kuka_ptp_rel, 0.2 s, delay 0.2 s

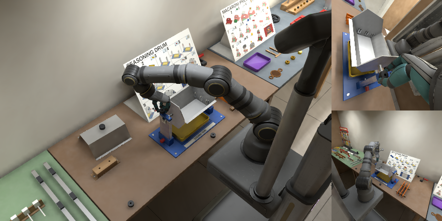R joints -33 43 -1 59 -4 114 172, 419 200 187, 0 0 -100, -77 -64 0, 9, tips 13 24 104, 13 54 105, 6 38 53. Torso joints 519. Base. Camera -241 804 1116, 50 -48 -72, -69 -72 -1

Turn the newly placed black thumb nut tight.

PTP_REL {A1 0.02, A2 -0.09, A3 -0.03, A4 0.07, A5 -0.01, A6 0.01, A7 -0.05}
GRIP(0.0)
